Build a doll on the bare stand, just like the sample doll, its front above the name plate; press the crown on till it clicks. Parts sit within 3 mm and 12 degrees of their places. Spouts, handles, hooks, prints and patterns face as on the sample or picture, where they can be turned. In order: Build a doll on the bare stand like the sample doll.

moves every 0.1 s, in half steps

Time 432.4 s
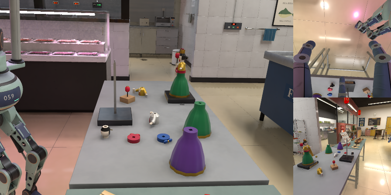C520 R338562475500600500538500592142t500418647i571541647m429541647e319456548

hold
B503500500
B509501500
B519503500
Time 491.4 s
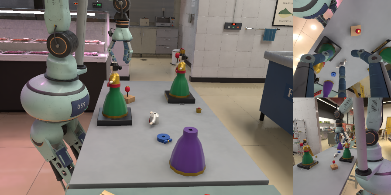C520 R473559541500600499597501524053t500466646i530517646m471517646e400450547

R515554590503486501500
R516560583502486499500
R516568577504486498500
R512580563504486498500
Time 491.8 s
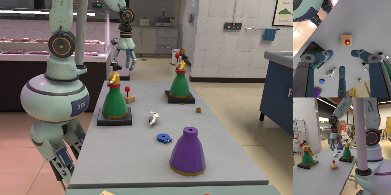C520 R476575561499600499594501535053t500466646i530517646m471517646e414451545

R508586551502488499500
R504578533502490499500
R501564517502494499500
R501542506
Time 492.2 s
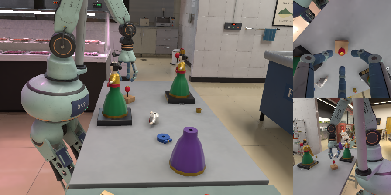C520 R477590567499600499591501541053t500466646i530517646m471517646e431455550

R501520502
R500508500
hold
hold
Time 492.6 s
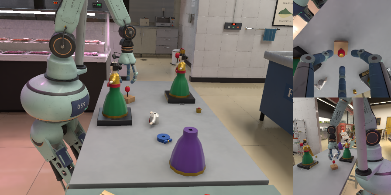C520 R477592567500600500591500541053t500466646i530517646m471517646e434456551

R504510494t500504500i496498500m504497500
R508522488
R507538490502500499500t500504500
R502552495t500504500i497498500m503498500
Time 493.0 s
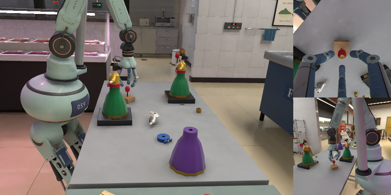C520 R478598565500600501591500541044t500470646i526515646m474515646e439458551

R499544498t500503499i496497499m505497499
R500526500t500502500i498499500m501499500
R500512500t500505499i494496498m507496498
Rt500498501i501501501m500500501
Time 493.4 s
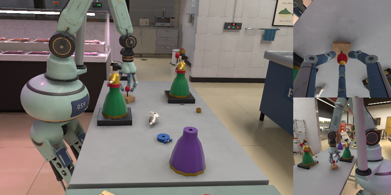C520 R478603565500600501591500541035t500474646i522513645m479512645e446461552

Rt500499501i501501501m498501501
hold
Rt500505500i496498500m504498500
Rt500511500i491495500m505498500
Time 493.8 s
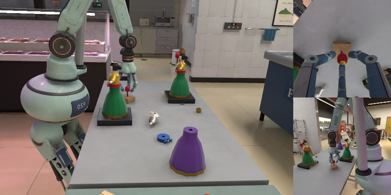C520 R478603565500600501591500541038t500473647i523514647m477513647e446461552

Rt500505500i494496500
Rt500505500i496497500m504498500
Rt500501500i499499500m501499500
Rt500506498i494496497m507496497
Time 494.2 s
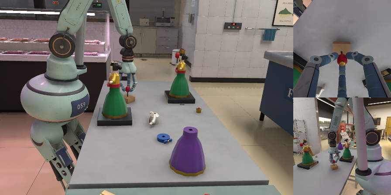C520 R478603565500600501591500541024t500480647i517510647m482511647e446461552

Rt500510495i487493493m512493493
Rt500513494i484491491m516491491
hold
Rm514491493
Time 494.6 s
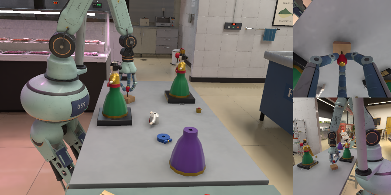C520 R478603565500600501591500541021t500482646i515509645m484510645e446461552

hold
hold
R500490500
R500476500
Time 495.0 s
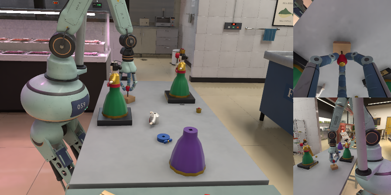C520 R478602565500600501591500541021t500482646i515509645m483510646e445461552

R500456500
R500438500
R500420500
R498408496500498500500
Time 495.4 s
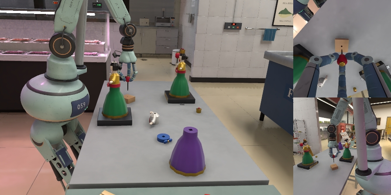C520 R478587565500600501591499541021t500482646i515509645m483510646e432455550

R492408477500494500500
R486418456500492500500
R480428439500490500500
R477434427500488500500
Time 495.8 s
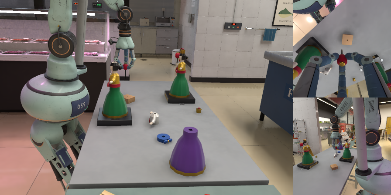C520 R475569555501600502588498547020t500482646i515509645m483510646e411450545

R474444420498488501500
R474450415497488499500
R473454413499488498500
R473456413498490501500
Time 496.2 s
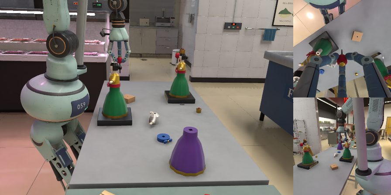C520 R469558537502600502583497555020t500482646i515509645m483510646e396450549

R474460415498490501500
R476466421498490501500i487491493m514492493
R482476442
R489484463
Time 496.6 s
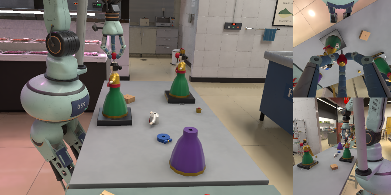C520 R464551522502600502580497559021t500482646i516509645m484510646e393450555

R495492480
hold
hold
hold
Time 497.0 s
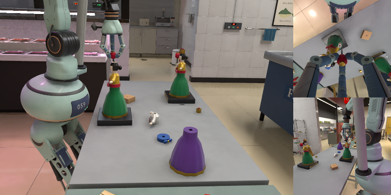C520 R464550521502600502580497559021t500482646i516509645m484510646e393450556

hold
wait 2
R492504497
R484510494
R485520496501500502500
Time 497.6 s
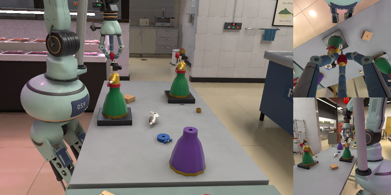C520 R462552520502600502580498559021t500482646i516509645m484510646e393450557

R492526497
R497524499
R500516500
R500508500
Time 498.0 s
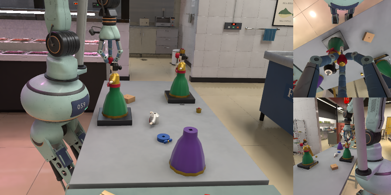C520 R461556520501600502580498559021t500482646i516509645m484510646e395450556

hold
hold
R500508500t500511495i488493494m512493494
R500516500t500508497i491495496m509494496
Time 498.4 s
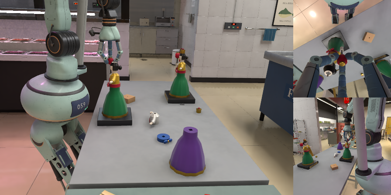C520 R461557520501600502580498559021t500482646i516509645m484510646e396450556

R500518500t500507497i493496497m507495497
R500516500t500505498i494497498m505496498
R500510500t500505498i495497498m505497498
Rt500504498i496497498m504497498
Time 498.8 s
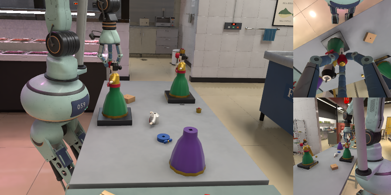C520 R461561520501600502580498559022t500482646i516509646m483510646e397450555

Ri497497498m504498498
Rt500503499m503498499
Rt500503499i498498499m502498499
Rt500501500i499500500m501499500
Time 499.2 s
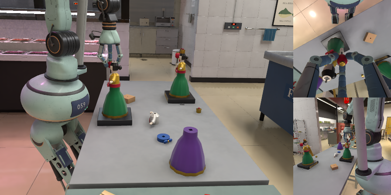C520 R461561520501600502580498559022t500481646i516509646m483510646e397450555

Rt500499500i501501500m499500500
Rt500497500i503502500m497502500
Rt500495500i504502500m495503500
Rt500492500i507504500m493504500
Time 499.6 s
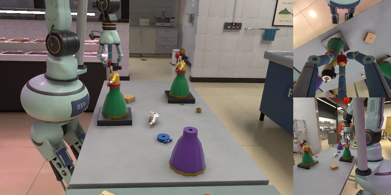C520 R461561520501600502580498559030t500477646i519511646m479512646e397450555

Rm496502500
hold
hold
hold
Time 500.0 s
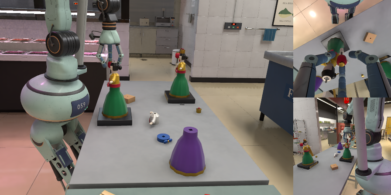C520 R461561520501600502580498559040t500472646i524514646m476514646e397450555

R500488500t500494500i505503500m494503500
R500474500t500493500i506503500
R502454499
R507440501m497502500
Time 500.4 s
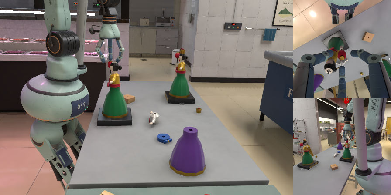C520 R461553520501600502580498559052t500465647i530517646m471517646e394450556

R528450503
R554470506
R580500507
R597524510
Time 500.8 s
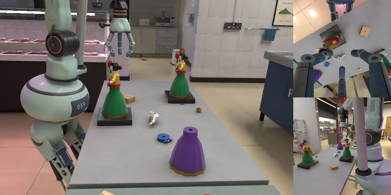C520 R475549521501600502580499559054t500465646i530517646m470518647e399450552

R600540511
R599548509
R599552509499500498500
R598556512
